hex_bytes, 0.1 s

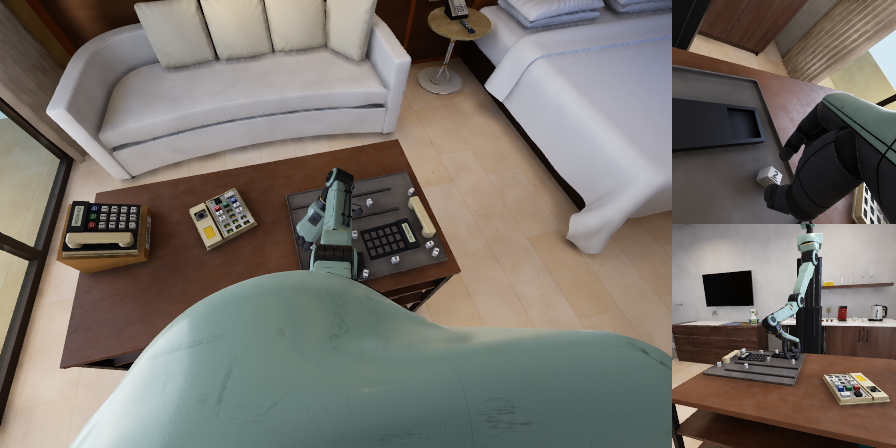R -85 917 448, -17 98 7, -60 -5 -80, 19, tips 19 29 148, 20 83 150, 8 52 90, -13 49 79. Base. Head -20 60. Camera 1768, 0 87 49, 100 0 0

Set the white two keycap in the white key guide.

7FF7FE844800800800EE480082A8008077D8801800800800800800800800800800800800
